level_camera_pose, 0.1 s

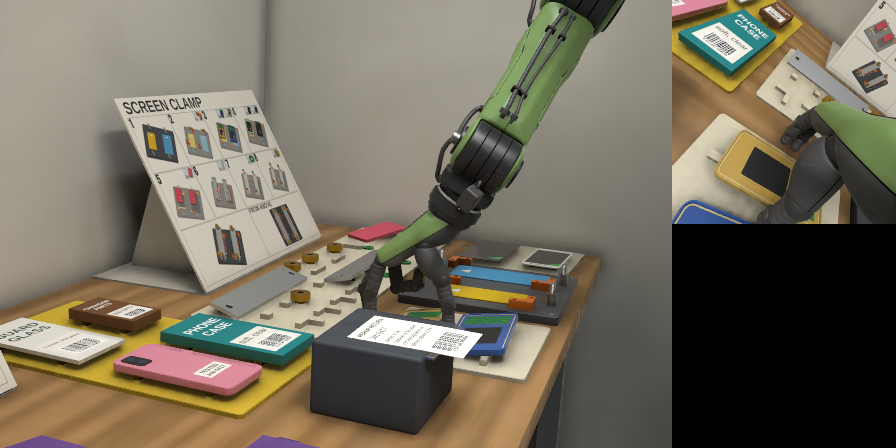R 105 324 1007, 13 99 -4, -91 13 39, 80, tips 15 -1 124, 24 95 126, 6 95 125, -10 40 66. Base. Camera 345, 1 20 98, 100 -4 0
R526581502513599496409513539080t500500500i500500500m500500500r500500500 B500500500

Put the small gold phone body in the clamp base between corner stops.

R526581502513599496409513539075t500505500i500496500m500495500r500499500
